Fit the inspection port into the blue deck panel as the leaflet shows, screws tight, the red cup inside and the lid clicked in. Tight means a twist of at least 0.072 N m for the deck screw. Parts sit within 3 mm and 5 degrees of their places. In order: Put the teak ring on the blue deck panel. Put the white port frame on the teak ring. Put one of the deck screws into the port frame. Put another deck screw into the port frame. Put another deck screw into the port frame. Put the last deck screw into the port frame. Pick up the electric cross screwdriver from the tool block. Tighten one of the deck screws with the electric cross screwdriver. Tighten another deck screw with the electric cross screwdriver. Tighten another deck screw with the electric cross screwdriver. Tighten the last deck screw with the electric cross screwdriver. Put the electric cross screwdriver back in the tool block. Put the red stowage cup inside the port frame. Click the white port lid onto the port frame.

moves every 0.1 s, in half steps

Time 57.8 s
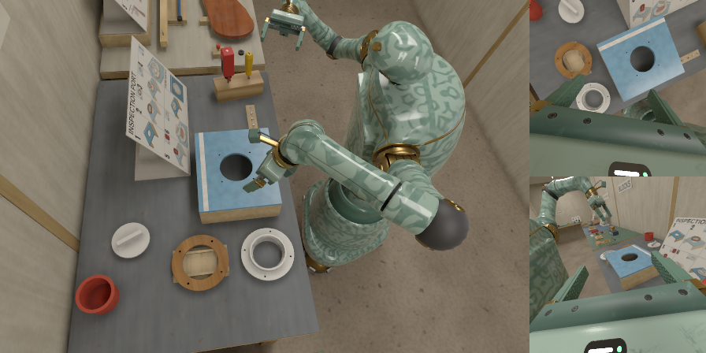C561 R524700488476507403403495524110e589745543 L507694362461590519549503587110e585643307

hold
R502496499 L502496499
R503486501e511478510 L503486501e506482506
R504472500e517456516 L503472501e510464508
R504462500e517446513 L504460500e511452510
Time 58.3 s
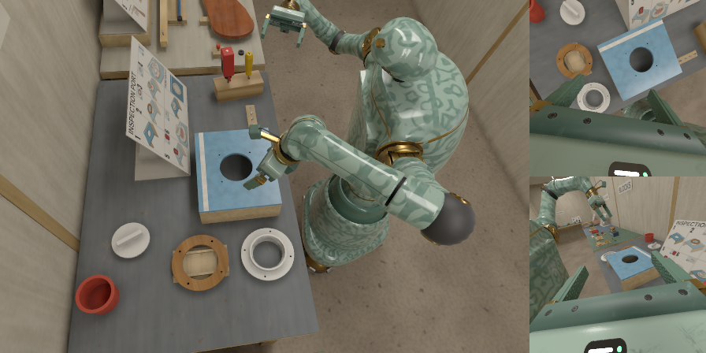C561 R524695488476507403403495524110e591740545 L507689362461590519549503587110e586639308

R503454501501500502500e514442512 L503454498501500502500e511450510
R502446499e510438513 L502448499e512448512
R500452500e510444508 L502452499e509450511
R501460502e510450505 L502458499e505454509
R500460500e509452504 L500460500e504454507
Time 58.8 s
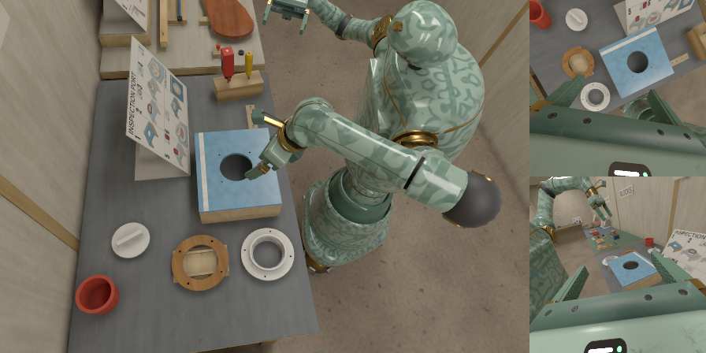C561 R524682488476507403403495523110e594724547 L507676362461590519549503587110e589625311

R500458500e509452504 L500460500e504454507
R500458500e509450504 L502458499e504454507
R500458500e509450504 L502458499e504454507
R502458499e508450502 L500458500e502454508
R500460500e508452502 L500460500e502454508
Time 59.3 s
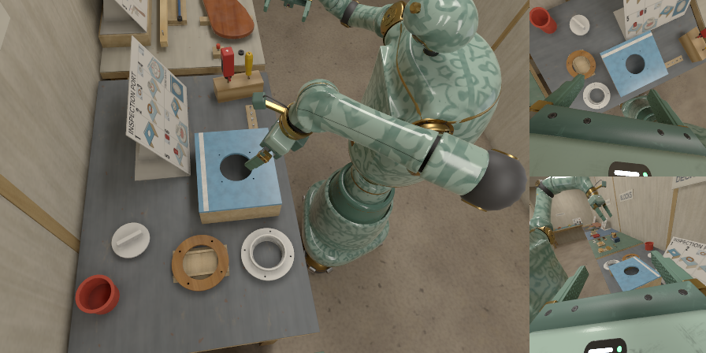C561 R524670488476507403403494523110e595709548 L507664362461590519549503587110e590612313

R500462500e508452502 L500460500498500501500e502454508
R501458502e508452502 L500460500e502454508
R500458500e507450503 L500458500e502454508
R500460500e507450503 L500460500e501456506
R500462500e507452503 L499462498e501456506
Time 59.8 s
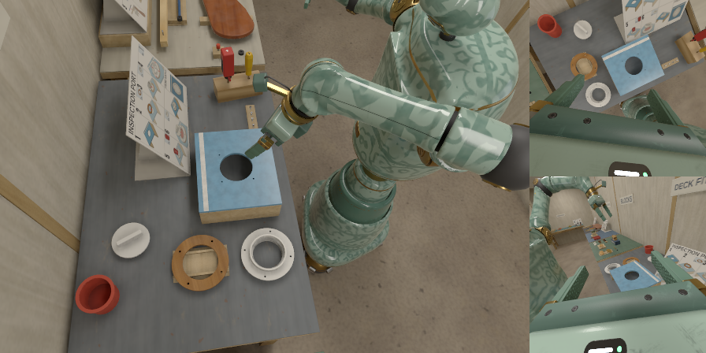C561 R524659488476507403403494523110e597696549 L507653362460590519549503587110e591599315

R500464500e509452504 L499464498e501456506
R500470500499500498500e511454503 L500470500500500500500e499458505
R498482501e508468502 L500482500e499470505
Re505484504 Le500486504
hold
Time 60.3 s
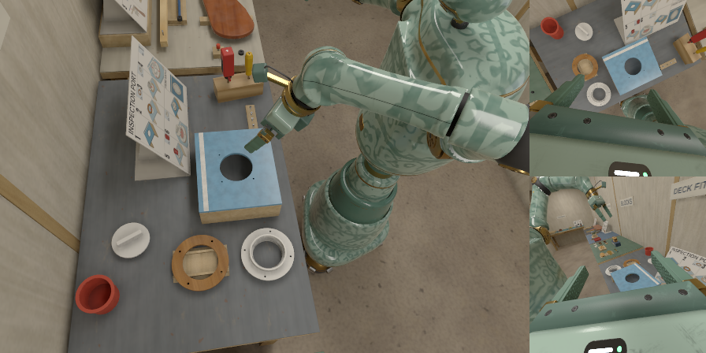C561 R524655488476507403403495523110e599686550 L507649362461590519549503587110e591590316

L500498500
hold
hold
R494510478491504501500 L493492485509498504500e502522473
R486518462482506501500 L485488472517494509500e506540452
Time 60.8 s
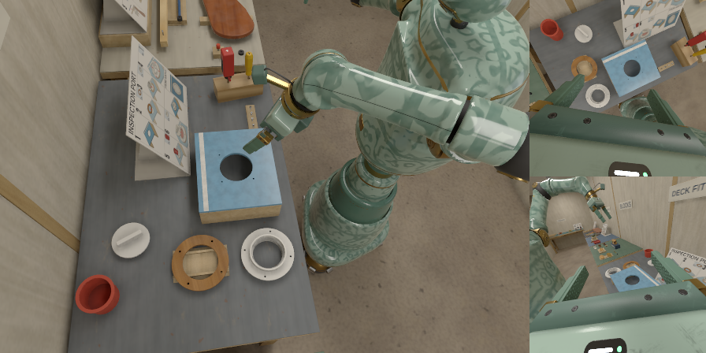C561 R522656485475502403403496525110e599688549 L505647360459588522548500588110e591592314

R489512470487504501500e505516492 L488492477e504530465
Re512474521 Le500510488
R502500503e515458528 L502496503
R499504498495502499500e512470521 L498494497504498502460
R487518471484508496500 L485486472515496510460
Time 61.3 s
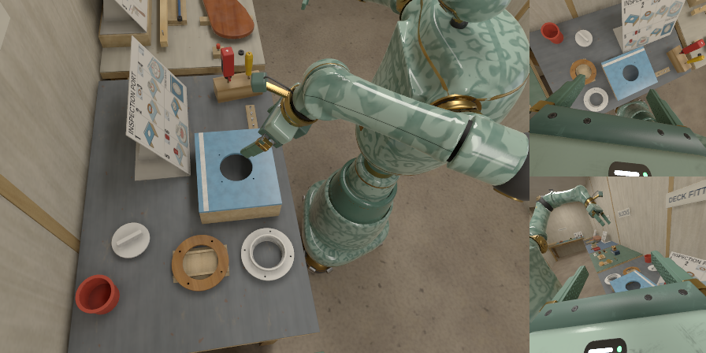C561 R521658482472496404404498528110e602685551 L504646357455585526546497589092e591597309

R478532448475514494500 L473480448526492517460
R475536447472520492500 L470480439530490519475
R478540460474522488500 L471482440530488519500
R478544471476522484500 L473486444530488519500
R478546478480524482500 L474490441528488518500
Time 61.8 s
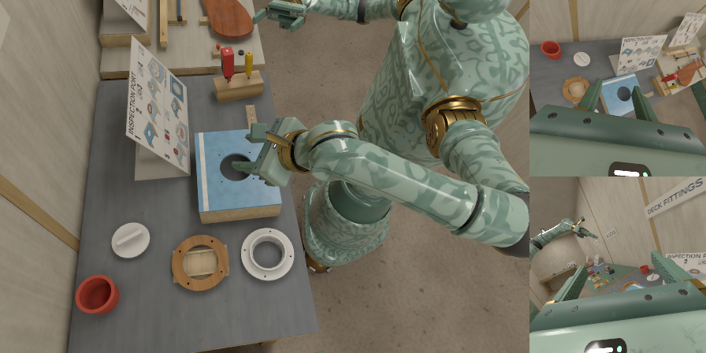C561 R514670470453478415412518544110e604700541 L495641341438566543539478589051e597613295

R477550481485526479500 L472496435528486518500
R480552486488526477500 L474500434529486520500
R483556491490526476500 L475506436528486518500
R485562498493526476500 L473514437528484518500
R485564502496526474500 L472520438528482518500
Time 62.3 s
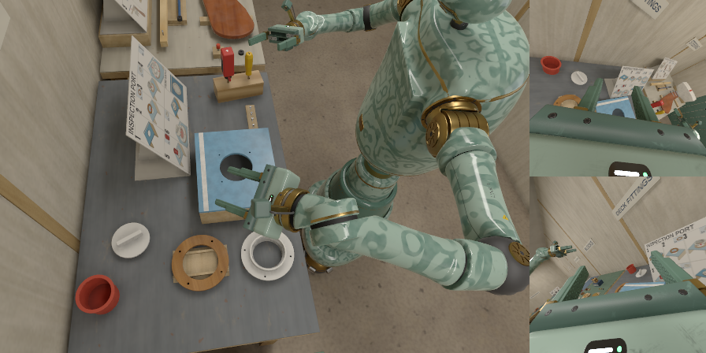C561 R509686468429483432432541561110e610705538 L488643323422540548533460586051e600635287

R488566503501524474500 L471528436526482517500
R492568507502524473500 L472536438526480517500
R494570513505524474500e474442539 L469546441525478515500
R497572518508524472500e476454526 L467556445525478515500
R501572521510522470500e478466518 L466568451524476513500
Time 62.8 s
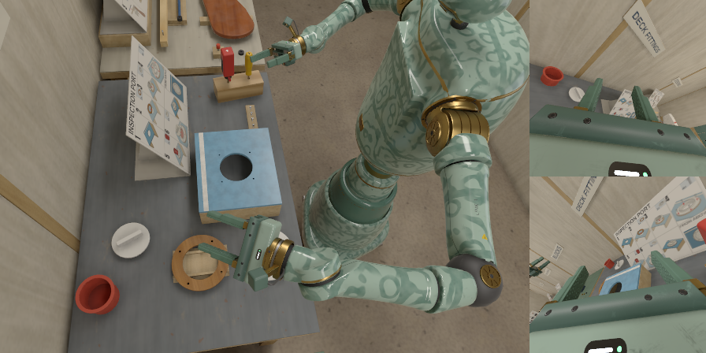C561 R507705470414506450460552575110e606692547 L479655307410517539524443579051e600655285

R506570522513522471500e481474511 L461578458524474509500
R507570524514520473500e485482507 L459586471523476507500
R509568527516518472500 L460592484521476504500
R513566529517518474500 L460598496519476500500
R517562532518516472500 L462596507515478498500
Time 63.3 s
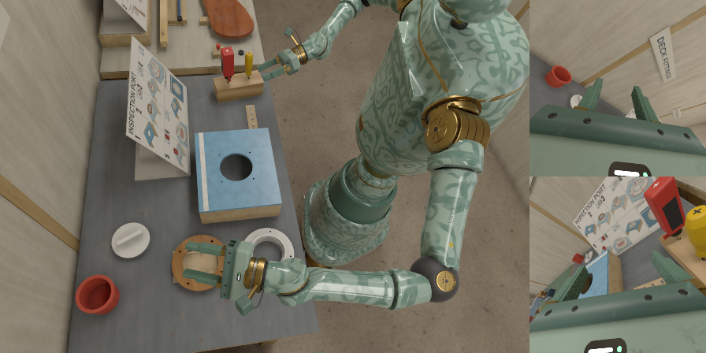C561 R510724477412535469488547587110e602688549 L467681301402507521509428569051e594675291

R518558534518516472500 L465596519510478494500
R520554537521516473500 L465596528508480490500
R523550538521514473500 L469596530506480487500
R524546539521512473500 L475596536502482485500
R528546542523510472500 L479596538498482480500
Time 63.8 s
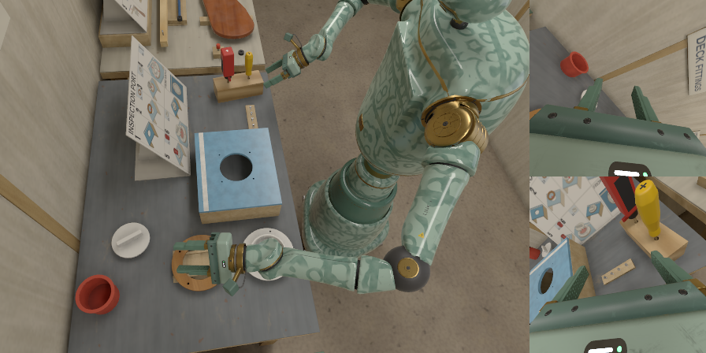C561 R516739488421561490510529595110e601686550 L457707311402517504489424564051e581676296

R532542541523508472500 L483598545494484475500
R535538539523508472500 L488594547491484470500
R539536537523506472500 L499588540488486468500
R537530534521504473500 L509580530485488467500
R531522528517502478500 L517568516485490467500
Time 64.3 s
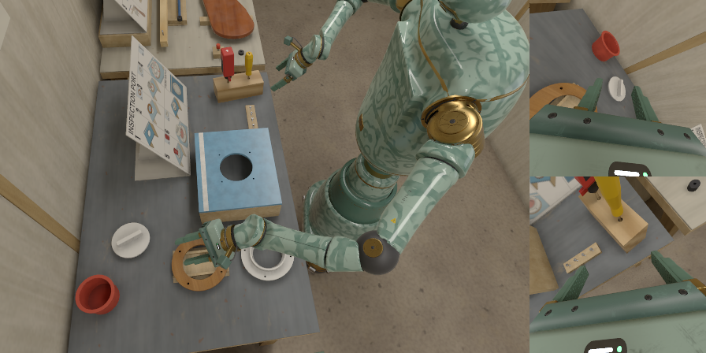C561 R526749498440579508520505598110e599685550 L456732321410542488462438569051e568678305

R523516519513502483500 L524558504485492467500
R512508509 L530550491483492468500
R504500502 L535544484483492468500
L539540479484494465500
L540536478484498465500
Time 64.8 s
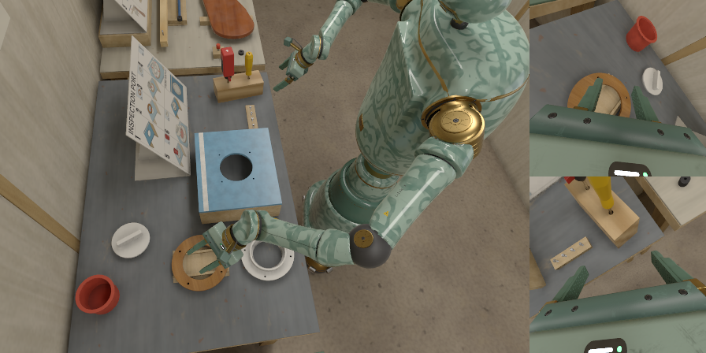C561 R528750500444582512520500598110e599685550 L465745318428564474442465574051e563675308

R500500500 L543532479485500467500
L547530481487500466500
L547528485488502465500
L544524488489504467500
L536518490491504473500
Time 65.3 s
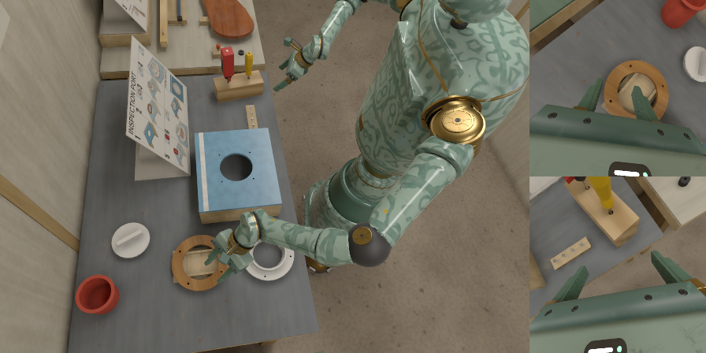C561 R528750500444582512520500598110e599685550 L477753313450579466438494578051e562673307

L526512493493502481500
L512506497497500490500
L504502500500500496500
hold
L500498500
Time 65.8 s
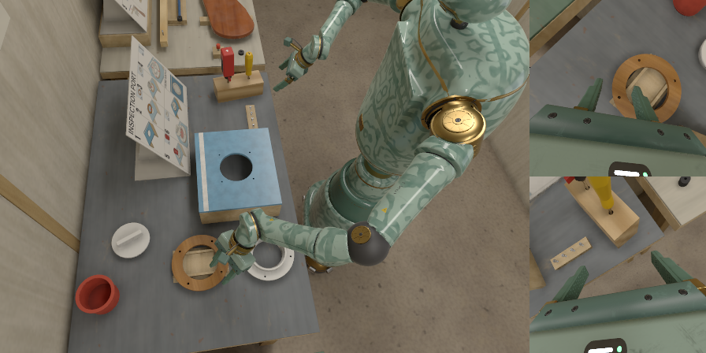C561 R528750500444582512520500598110e599685550 L479755313455582465438500579051e561673308

L495502499500502500500
L481516493498510501500
L472532489498516501500
L469542488501518502500
L473546490501516502500
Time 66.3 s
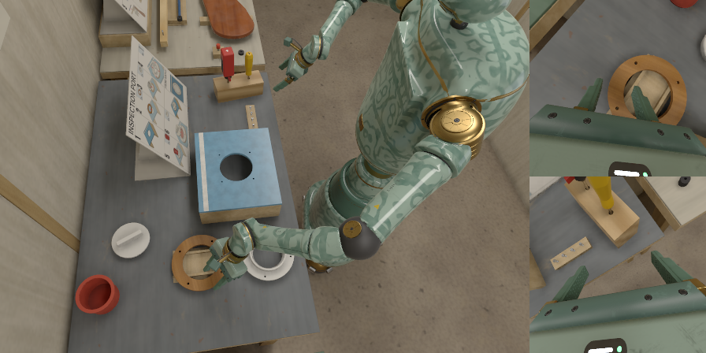C561 R528750500444582512520500598110e599685550 L473762310451582470448500585051e559676312

L487544494500510500500
L496532498
L500516500
hold
hold
L502498499500500500468
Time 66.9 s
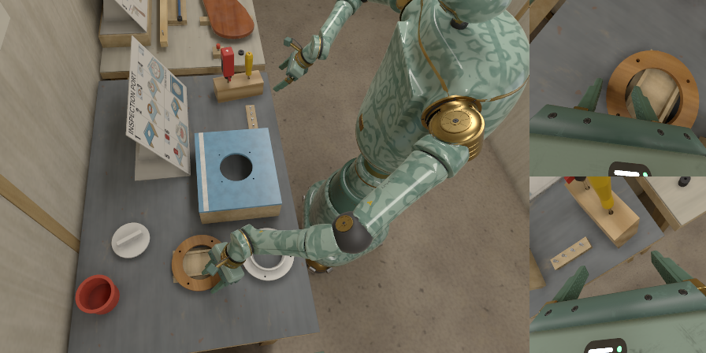C561 R528750500444582512520500598110e599685550 L472768310450582471450500587051e557681317

hold
hold
hold
hold
L500480500e498482489
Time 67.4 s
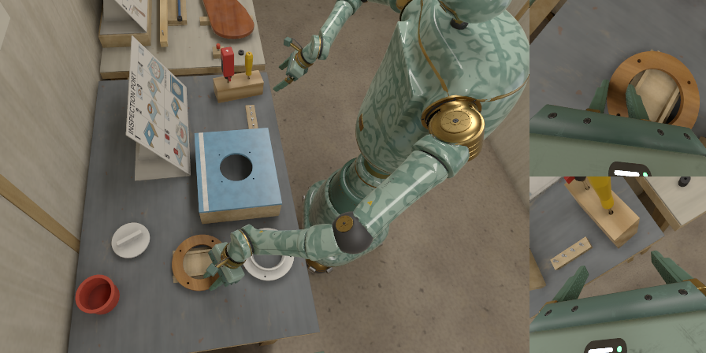C561 R528750500444582512520500598110e599685550 L472768310450582471450500587031e557681317

L500452500
L501424502
L501406506500504500500
L510414529502506499500
L523434561502508499500
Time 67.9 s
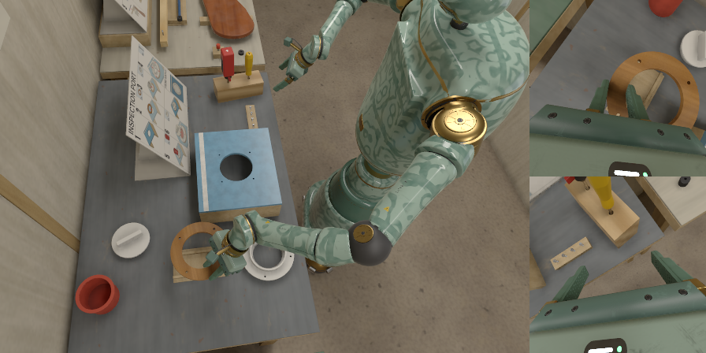C561 R528750500444582512520500598110e599685550 L474747314449582473453500588031e561669307

L529456583500508500500
L534472594500508500500
L536482598500508500500
L537484599500506500500e487494510
L537486599500506500500
